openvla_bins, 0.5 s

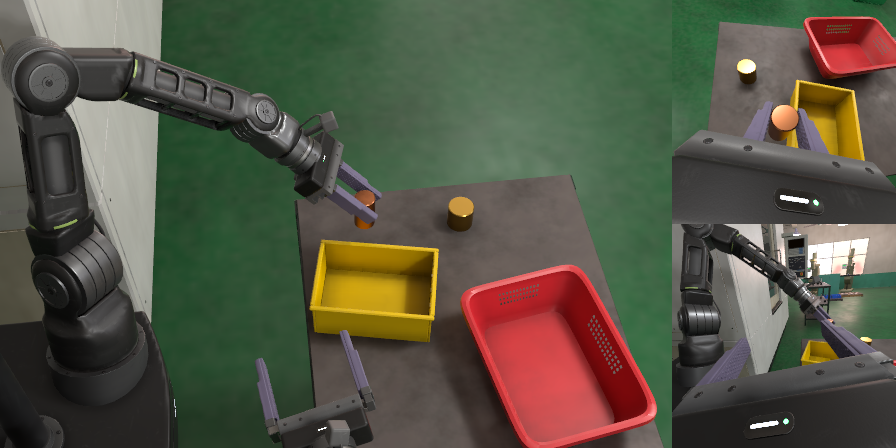R -43 181 1248, -25 -71 66, 95 -31 2, 110. L 59 -32 1568, 73 52 45, -18 77 -61, 36. Camera 1356, -3 -62 -78

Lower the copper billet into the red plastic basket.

128 128 128 128 128 128 255 202 168 85 129 136 137 1
